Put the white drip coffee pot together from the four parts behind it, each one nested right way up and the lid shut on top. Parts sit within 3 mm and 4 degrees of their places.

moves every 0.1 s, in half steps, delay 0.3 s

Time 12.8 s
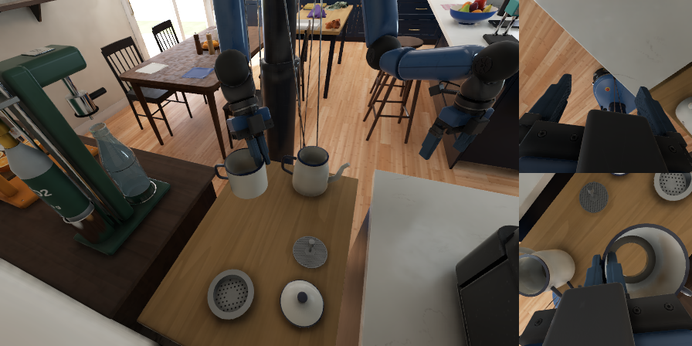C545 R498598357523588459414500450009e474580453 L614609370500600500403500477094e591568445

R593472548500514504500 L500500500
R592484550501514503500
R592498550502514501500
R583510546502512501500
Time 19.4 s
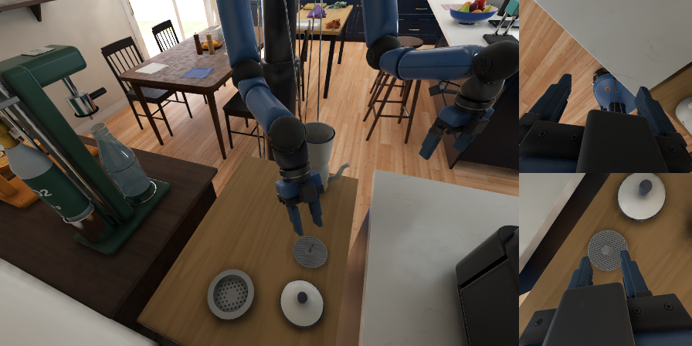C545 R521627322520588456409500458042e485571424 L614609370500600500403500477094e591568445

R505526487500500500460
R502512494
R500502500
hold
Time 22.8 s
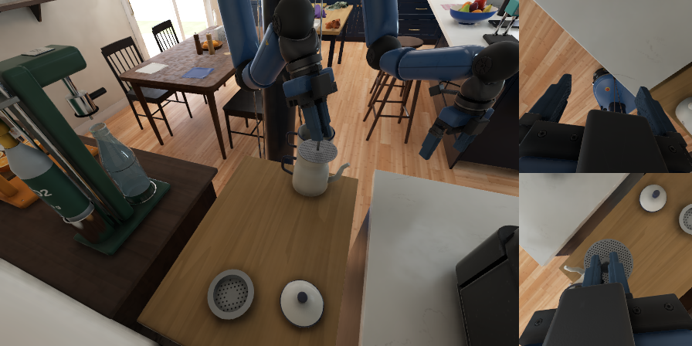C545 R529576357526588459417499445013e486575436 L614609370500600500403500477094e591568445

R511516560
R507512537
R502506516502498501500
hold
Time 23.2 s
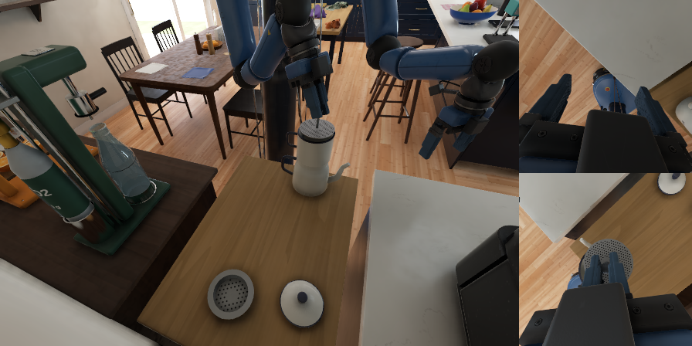C545 R532578375528588461420499440013e482579449 L614609371500600500403500477094e591568445

R500500500
hold
hold
R501508503
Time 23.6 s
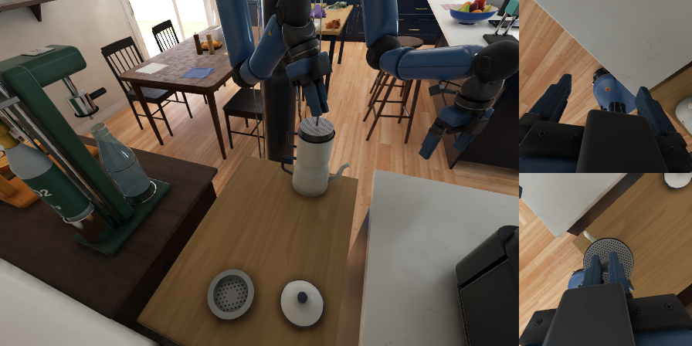C545 R532579377528588462420499440013e481579450 L614609370500600500403500477094e591568445

R500520504
R500526504
R499528502
R500542500
R500560500
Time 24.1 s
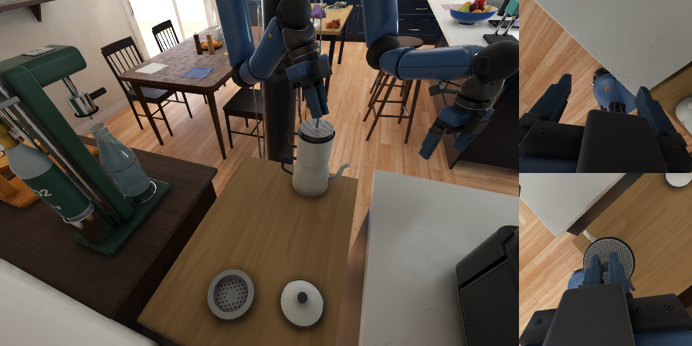C545 R532582378528588462420499440013e480580453 L614609370500600500403500477094e591568445

R499566502
R499562502
R499550502
R499534502
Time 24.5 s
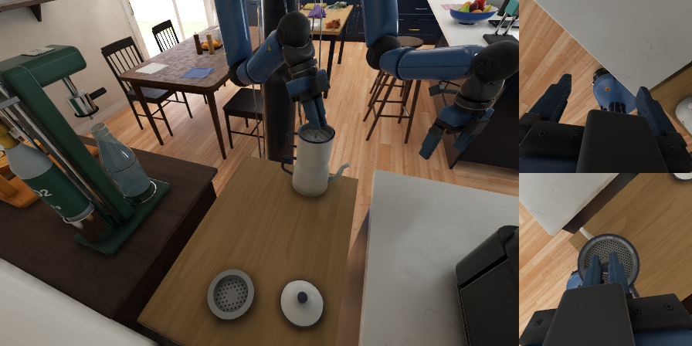C545 R532593378528588462420499440013e476580459 L614609370500600500403500477094e591568445

R500516500
hold
hold
R500500500500500500512
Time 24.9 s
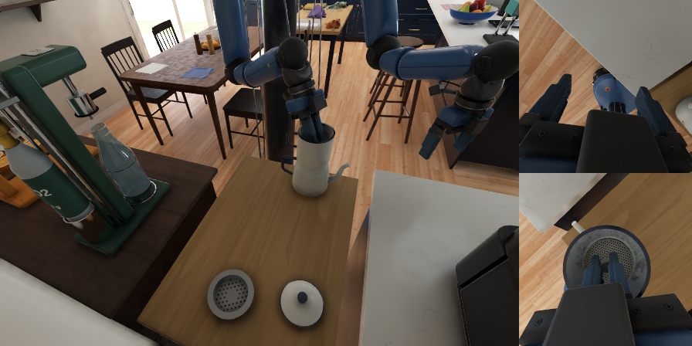C545 R532603378528588461420499440013e473580462 L614609370500600500403500477094e591568445

hold
hold
R499500502
hold
hold
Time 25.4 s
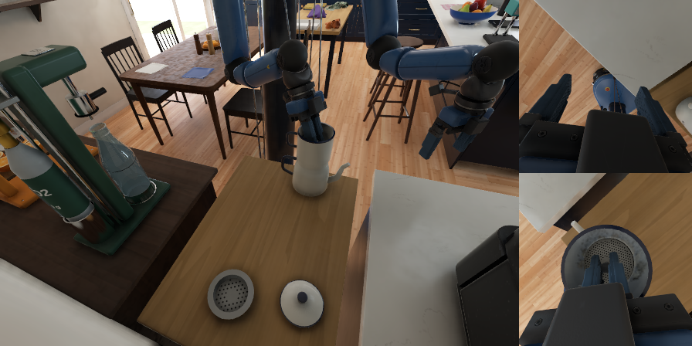C545 R532603378528588462420499440025e473580462 L614609370500600500403500477094e591568445

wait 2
R500482500
R500464500
R500444500
R497430497
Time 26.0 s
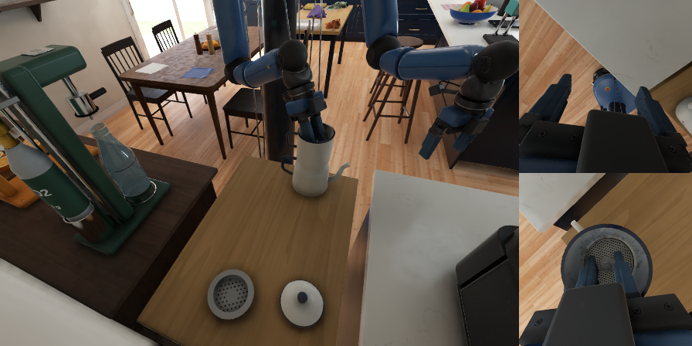C545 R532600378528588462420499440025e474580462 L614609370500600500403500477094e591568445

R480440475497504497500
R460458450495508496515
R443472432495510496500
R432484423495512496500
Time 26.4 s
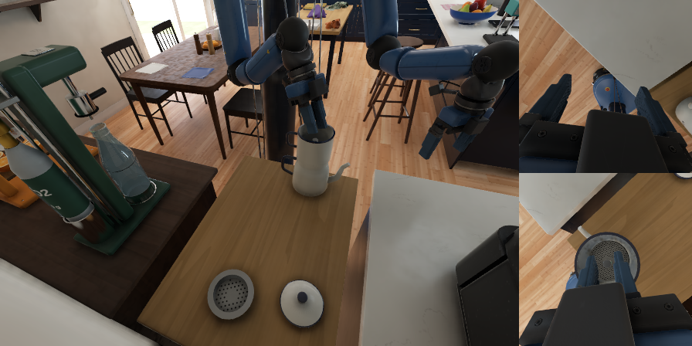C545 R530588376529587460420499441025e477580456 L615609371500600500403500477094e591568445

R429494418495512496500
R429502418494514498500
R429508418493516497500
R430514421493516497500
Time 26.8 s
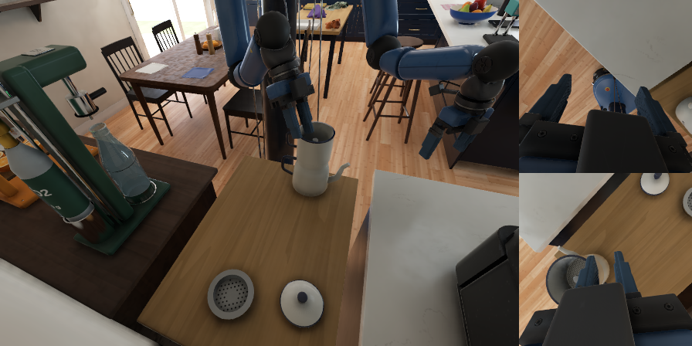C545 R516584359528585455415500447040e478579449 L614609370500600500403500477094e591568445

R430524423493518497500
R432534423491520496500
R433542426490522498500
R434548428490524498500
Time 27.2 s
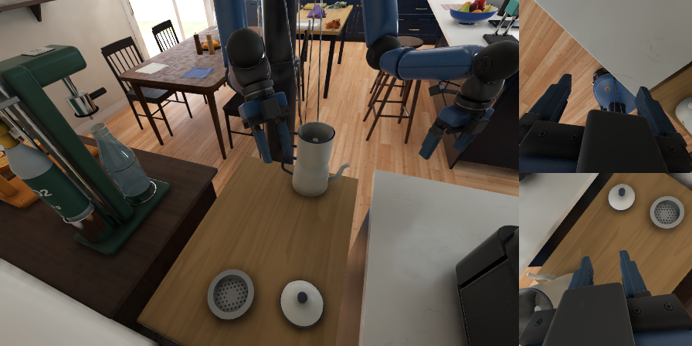C545 R498589339524581447408500460040e476578442 L614609370500600500403500477094e591568445

R435550431490524498500
R435550431492524499500
R433548430492524499500
R433546430492522499500
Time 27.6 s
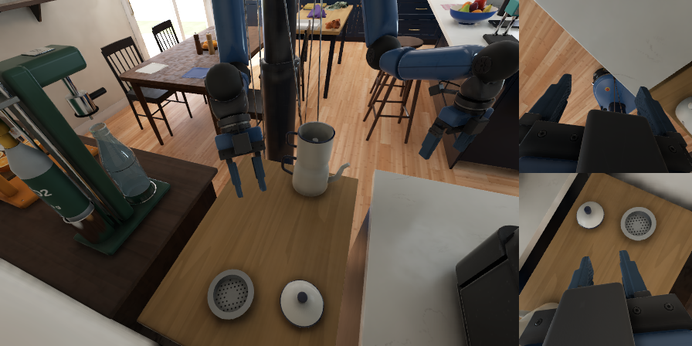C545 R485598325516577439403500474040e473577437 L614609370500600500403500477094e591568445

R432540428492520499500
R434532428492518499500
R452522448496514500500
R474510473497508501500
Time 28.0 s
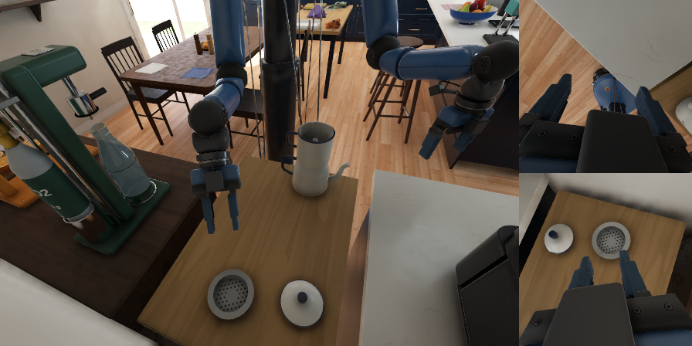C545 R468609307506573432400500492040e471573428 L614609370500600500403500477094e591568445

R491502490497504501500
hold
R502500501
hold
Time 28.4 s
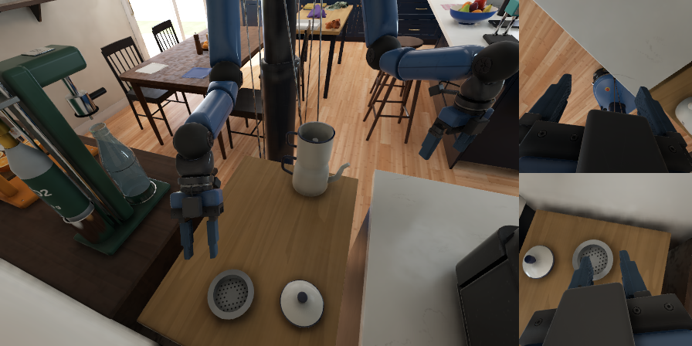C545 R462611301502572431400500498040e469570422 L614609370500600500403500477094e591568445

hold
R500510500e500510500 L500510500e500510500
R502524501e500526500 L500524500e500526500
R502540501e500538500 L500540500e500538500
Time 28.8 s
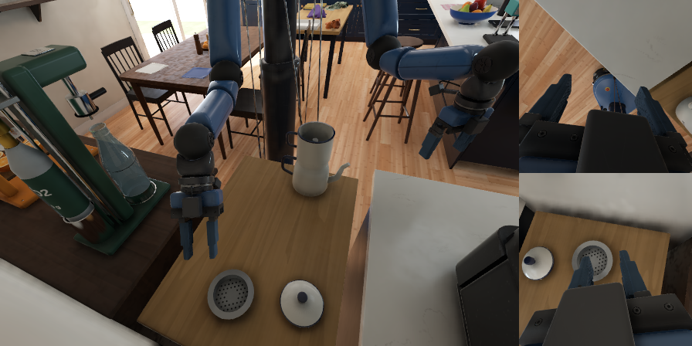C545 R462611301501572430400500498040e469570422 L614609371500600500403500477094e591568445

R500548500e500542500 L500548500e499542502
R500548500e500542500 L500548500e499542502
R500544500e500540500 L500544500e499542502
R499540502e500540500 L499540502e500540500
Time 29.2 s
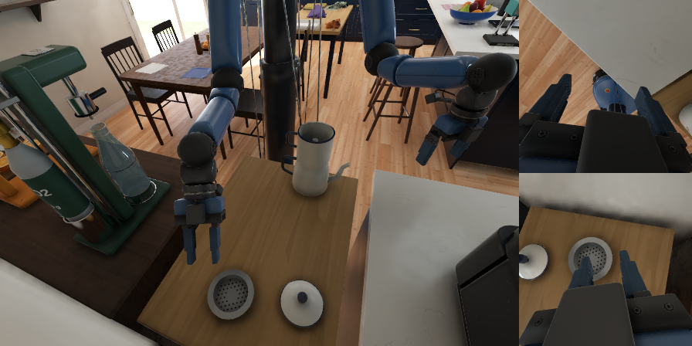C545 R462619301501572430400500498040e469578422 L614617370500600500403500477094e591576445

R499536502e500540500 L499536502e500540500
R499528502e500540500 L500528500e501538498
R500512500e500526500 L500512500e501524498
hold
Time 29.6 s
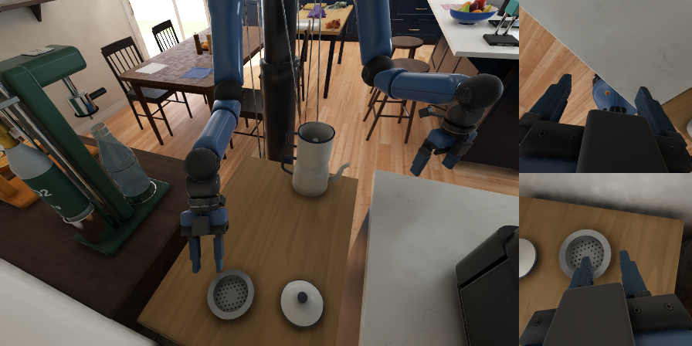C545 R462630301501572430400500498040e469587422 L614628370500600500403500477094e591585445

hold
hold
hold
R502514490
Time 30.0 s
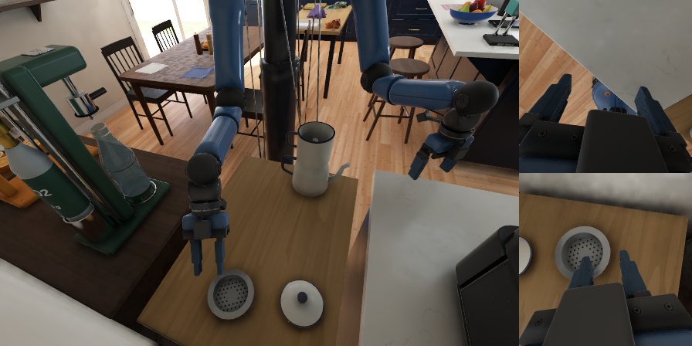C545 R462630301501572430400500498040e469590422 L614628370500600500403500477094e591588445

R501528477
R501534466
R502536462500500500460
R502532468
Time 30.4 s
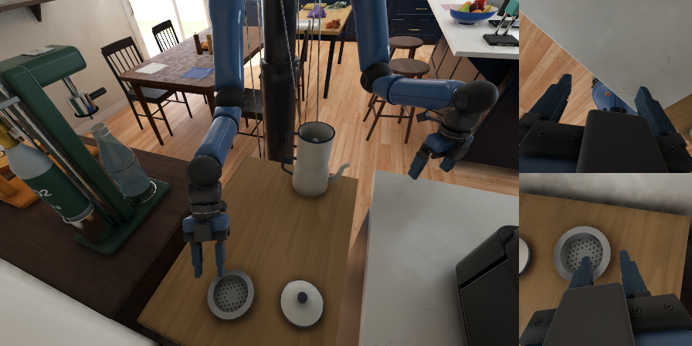C545 R462634299501572430400500498040e469589419 L614628371500600500403500477094e591588445

R500524478
R500512489
hold
hold
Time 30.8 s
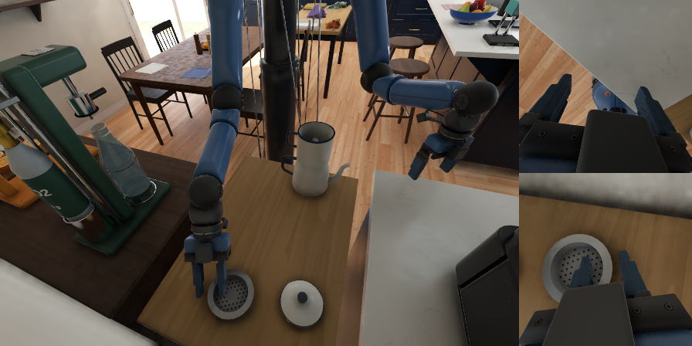C545 R463641292501572430400500498035e468583411 L614629370500600500403500477094e591588445

hold
hold
hold
hold
R500472500
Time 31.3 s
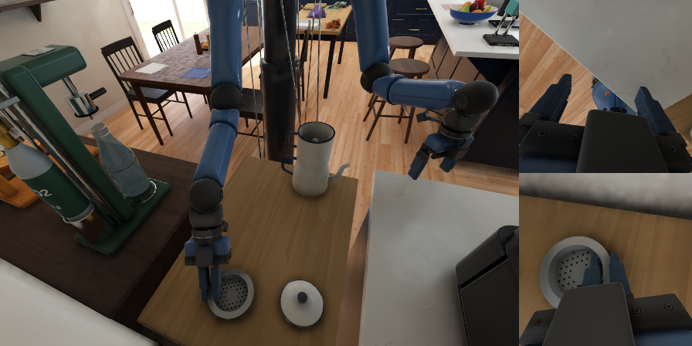C545 R463641291502572430400500498015e468583410 L614629370500600500403500477094e591588445

R500446500
R500434500
R501436503
R501460503
R500488500
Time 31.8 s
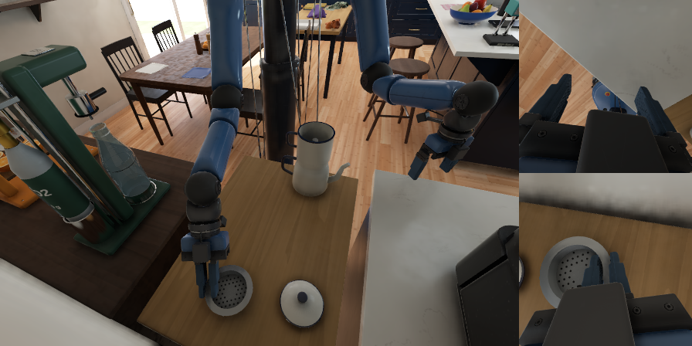C545 R463632291501572430400500498015e468584412 L614629370500600500403500477094e591588445

hold
hold
R513484516500496500500
R529468535497490501500
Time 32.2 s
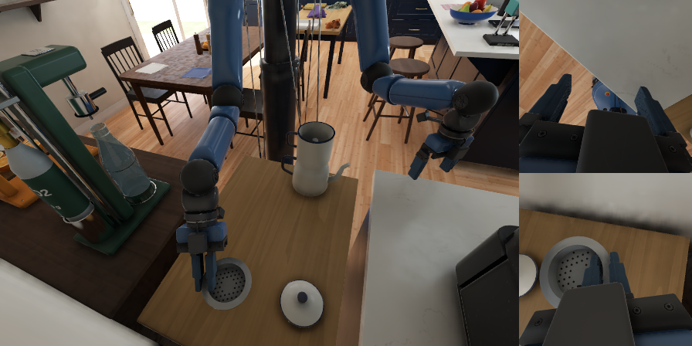C545 R463627291501572431400500498015e468584412 L614629370500600500403500477094e591588445

R544452552497486501500
R554440565497482503500
R557436568497480503500
R557436568495478502500
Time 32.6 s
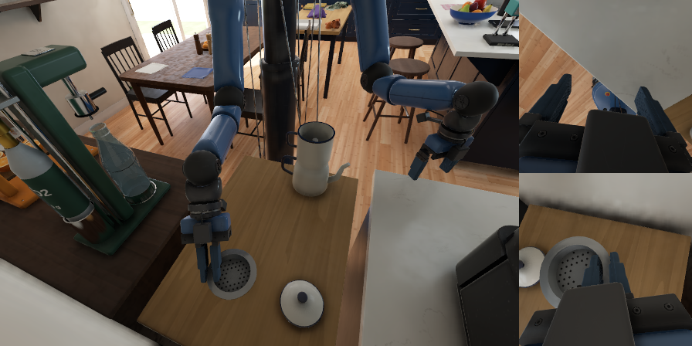C545 R470619300506571430401499490015e470588419 L614629370500600500403500477094e591588445

R557436568495476502500
R558436566497474503500
R558436566496470505500
R559438569496468505500
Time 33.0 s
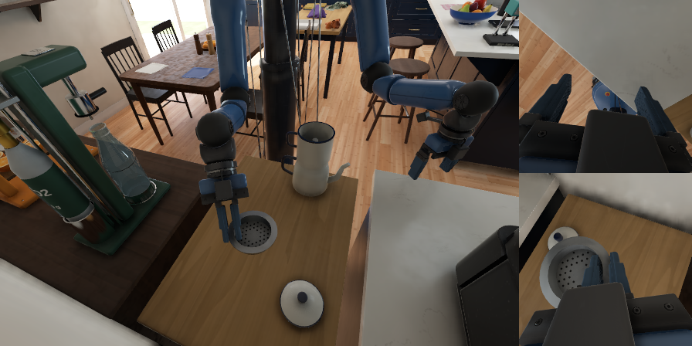C545 R481606314515569429403496475015e473594430 L614629370500600500403500477094e591588445

R560440571496468505500
R562442572496468505500
R565446573495466507500
R567452576497464507500
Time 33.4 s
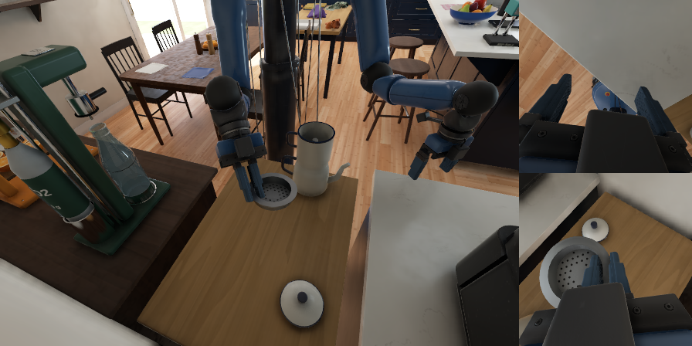C545 R496591331530567433413491452015e474596436 L614629370500600500403500477094e591588445

R568460579497464507500
R571470582497464507500
R572482585497464507500
R570492584499464508500
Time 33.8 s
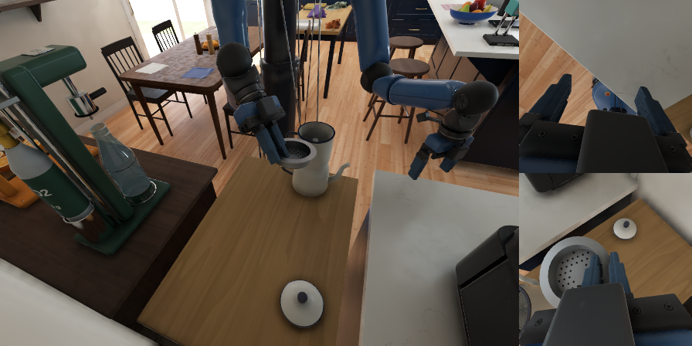C545 R509582346542567439427485433015e476597440 L614629370500600500403500477094e591588445

R559500573500470506500
R546508557500476504500
R533508537499484504500
R518506520499492502500
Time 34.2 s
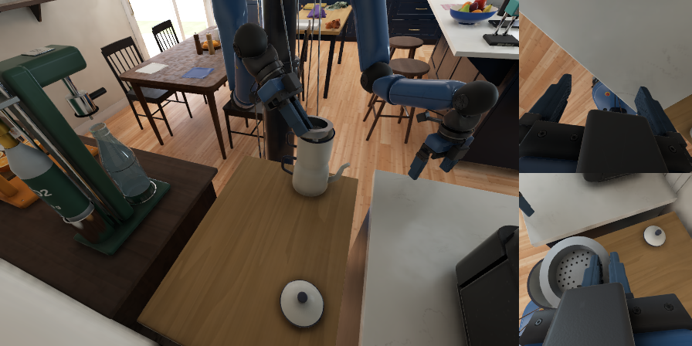C545 R523580364551569449447480418015e478598445 L614629370500600500403500477094e591588445

R507504509
hold
hold
hold
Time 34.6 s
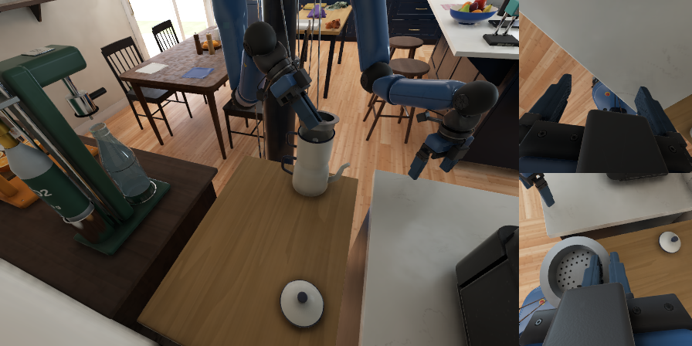C545 R528581369554570453454478414015e478598448 L614629370500600500403500477094e591588445

hold
R498508499
R498518499
R500520500
R499520502
R499518502503500499500
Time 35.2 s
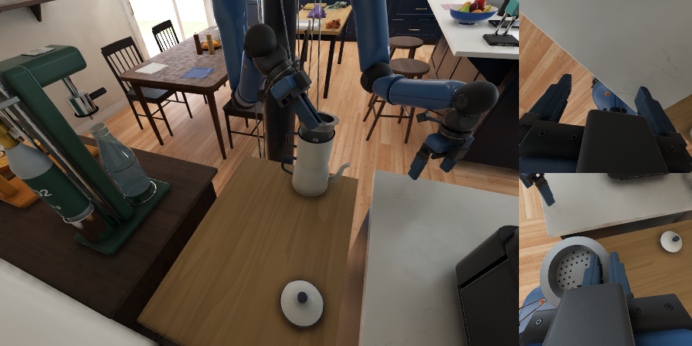C545 R528583369554570453454478414015e478599449 L614629370500600500403500477094e591588445

R500516500505500498500
R500518500511500494500
R498520499520500488500 L500500500
R499522497522500489500
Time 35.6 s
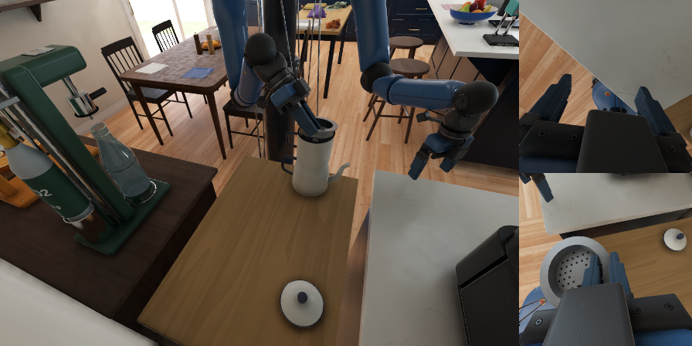C545 R528587369555570455453480414015e477599452 L614629370500600500403500477094e591588445

R499522497519500490500
R498518499514500493500
R499512502508500497500
R499506502503500499500
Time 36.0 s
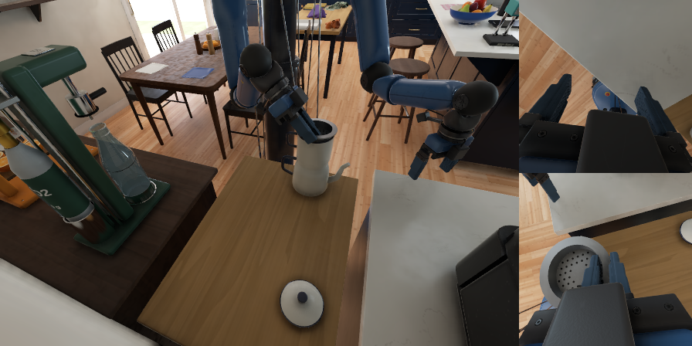C545 R528592368560572465453497412015e476599450 L614629370500600500403500477094e591588445

hold
hold
R500500500500500500517
hold
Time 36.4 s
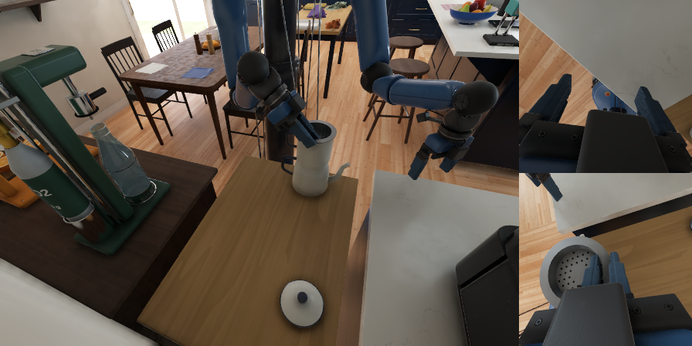C545 R528594369562572468453501412015e476599450 L614629370500600500403500477094e591588445

hold
hold
hold
hold
hold
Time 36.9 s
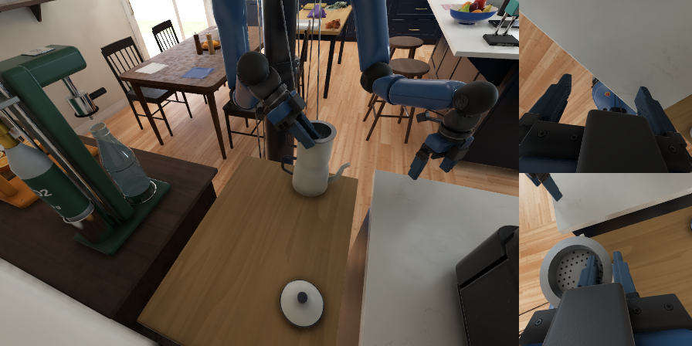C545 R528594369562572468453501412032e476599450 L614629370500600500403500477094e591588445

hold
R500478500
R500458496
R497454480495506491500
R493462458491514484518
R486484428489522485500
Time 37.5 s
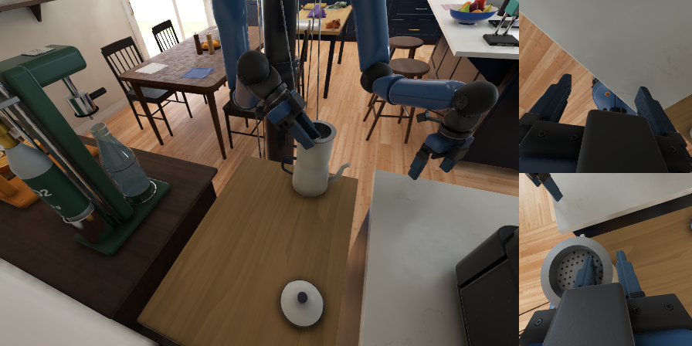C545 R528590368562572467453501412032e477598447 L614629370500600500403500477094e591588445

R479506401491530490500
R478528394494534493500
R477546396497536497500
R476560404499536502500
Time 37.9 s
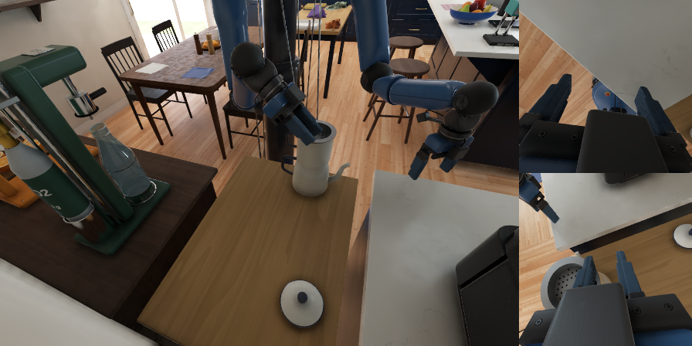C545 R525585356563563455442501419037e477598443 L614629371500600500403500477094e591588445

R475568411502536505500
R476572413504536506500
R478572414507534505500
R480574415507532505500
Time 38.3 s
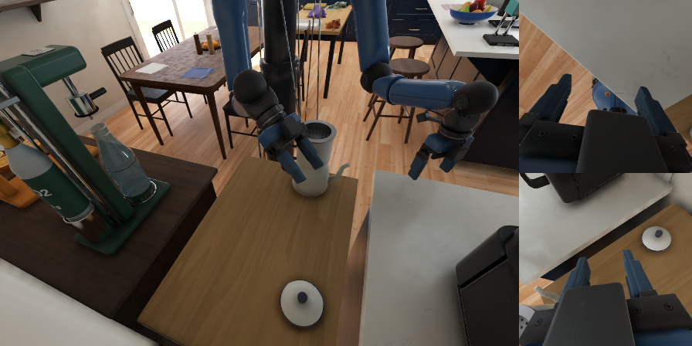C545 R520596334550562439422501437050e478596438 L614629370500600500403500477094e591588445

R480572415509532506500
R481568413509530506500
R483560413509526504500
R487546435507520503500
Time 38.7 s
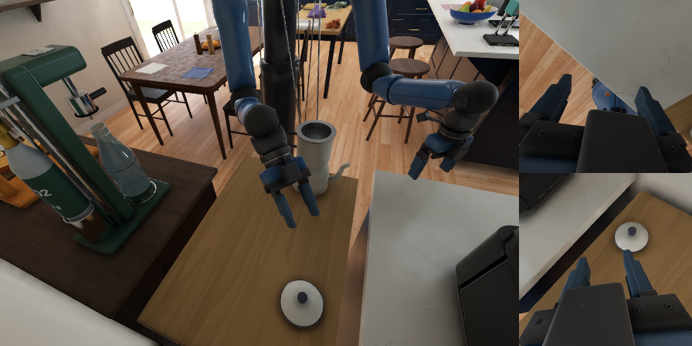C545 R515614312529568432408500461050e481592428 L614629370500600500403500477094e591588445

R491528458503514503500
R495514481
R500502496502502501500
hold
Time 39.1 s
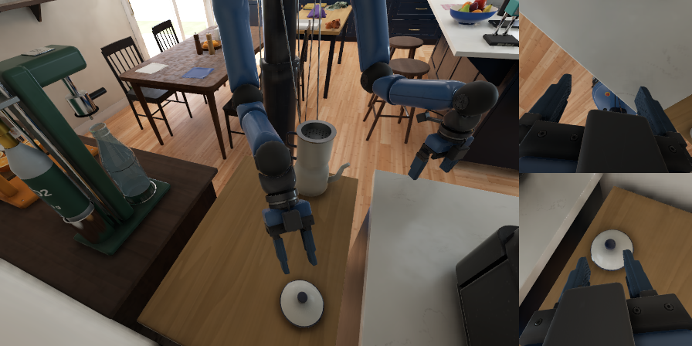C545 R512624298518572432403500475050e484585415 L614629370500600500403500477094e591588445

R500498500500500500500
R500504500
R504514491
R506526481
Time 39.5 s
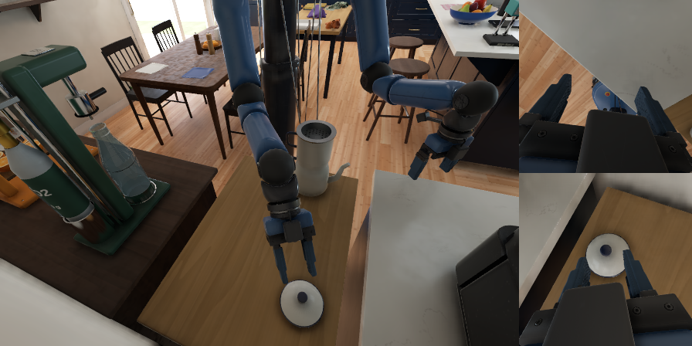C545 R512625296516572433403500477050e484584413 L614629371500600500403500477094e591588445

R507532471
R509536467498500499460
R507530471498500499460
R504522480500500500460
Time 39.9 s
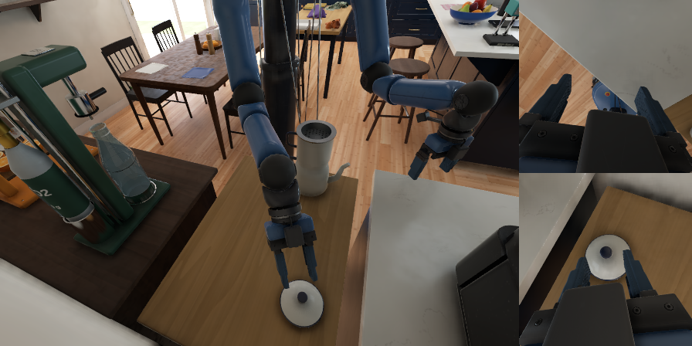C545 R513630292516572433403500477050e485581409 L614629370500600500403500477094e591588445

R502510490
R500502500500500500463
hold
hold
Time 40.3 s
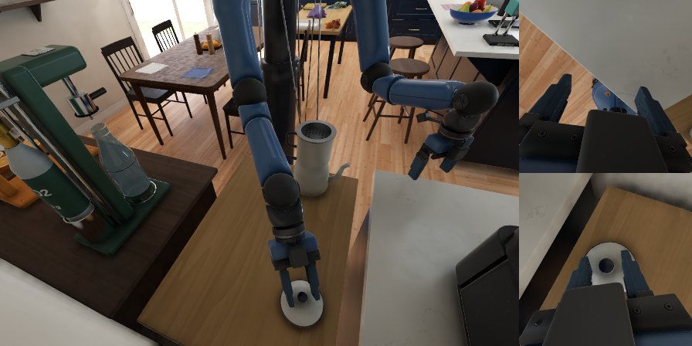C545 R514635287516572432403500477030e487576403 L614629370500600500403500477094e591588445

hold
hold
hold
hold
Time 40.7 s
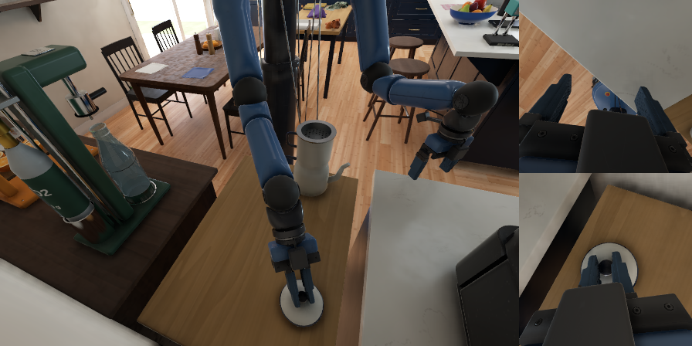C545 R514635287516572432403500477020e487576403 L614629370500600500403500477094e591588445

R500472500
R500444500
R500434500
R499438502
R499460502
hold
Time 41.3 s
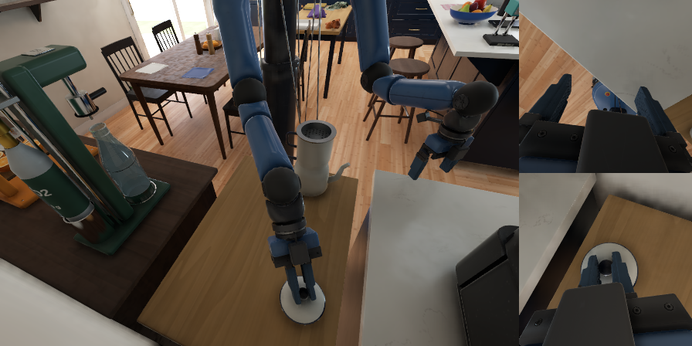C545 R514626287516572432403500477020e486577404 L614629370500600500403500477094e591588445

hold
hold
R504480521500498500500
R508460546500494500500
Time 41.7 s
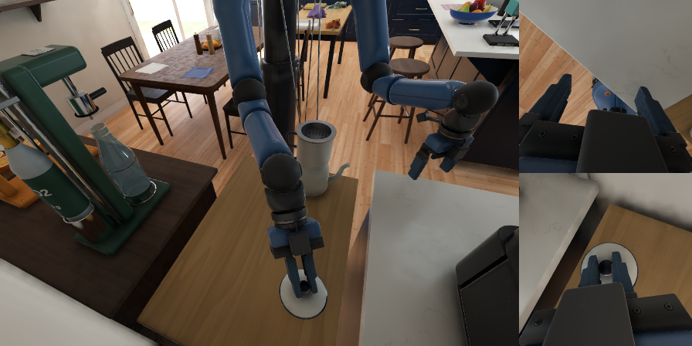C545 R514621287516572432403500477020e486577405 L614629370500600500403500477094e591588445

R511444569500490500500
R514434583500486500500
R518432589500484500500
R521432588500482500500
